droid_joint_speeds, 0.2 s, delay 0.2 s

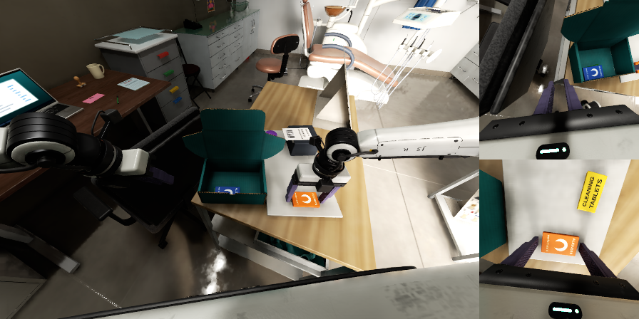R joints 99 58 -124 120 -99 65 -109, 372 -265 822, 0 0 -100, -16 -99 0, 106. L joints 97 63 -102 130 -102 63 -119, 425 177 939, 31 -25 -92, -19 -96 20, 26. Torso joints 367. Base. Head -7 50. Camera 147 -9 1332, 64 -8 -76, -12 -99 0

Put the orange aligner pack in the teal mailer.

[0.00, 0.00, 0.00, 0.00, 0.00, 0.00, 0.00, 0.35, 0.00, 0.00, 0.00, 0.00, 0.00, 0.00, 0.00, 0.80, 0.000, 0.000, 0.000, 0.00, 0.00, 0.00]
